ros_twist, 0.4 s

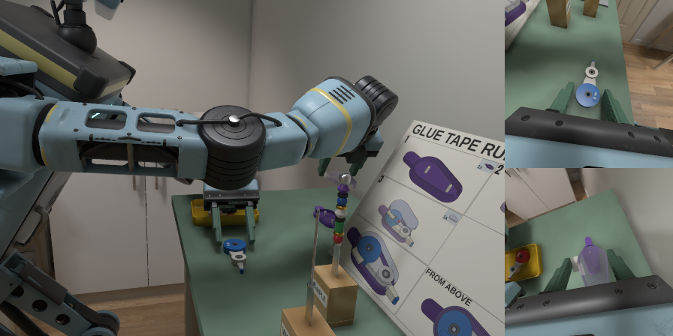R 678 0 129, -2 59 -81, 100 2 0, 65. L 438 -121 26, 5 -77 -63, -100 -6 0, 53. Camera 362 -817 367, 14 95 -27, 99 -13 5

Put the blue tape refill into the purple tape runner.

right_twist: {linear: {x: 0.000, y: 0.000, z: 0.000}, angular: {x: 0.00, y: 0.00, z: 0.00}}
right_gripper: {position: 0.055}
left_twist: {linear: {x: 0.000, y: -0.001, z: -0.001}, angular: {x: 0.00, y: 0.00, z: 0.00}}
left_gripper: {position: 0.008}
